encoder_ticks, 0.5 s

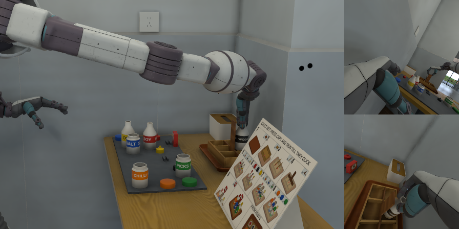R joints 84 48 -75 52 109 -50 -47, 879 -466 150, 4 3 -100, 79 61 5, 14, tips 21 41 153, 33 74 154, 9 77 154. L joints -27 30 -4 134 80 -11 -1, 373 115 140, 35 -85 -38, -92 -25 -29, 119, tips 21 14 152, 30 -130 154, 6 -130 154. Torso joints 531. Base. Camera -662 -1641 672, 68 69 -25, 72 -69 2
3001,2600,1190,2642,3286,1483,1508,14,21,41,153,33,74,154,9,77,154,1742,2384,2000,3573,2963,1927,2042,119,21,14,152,30,-130,154,6,-130,154,531,0,0,2048

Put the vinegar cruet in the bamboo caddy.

2984,2583,1180,2611,3310,1502,1474,0,22,59,147,32,65,151,8,66,149,1744,2381,2001,3574,2958,1924,2046,119,21,14,152,30,-130,154,6,-130,154,531,0,0,2048
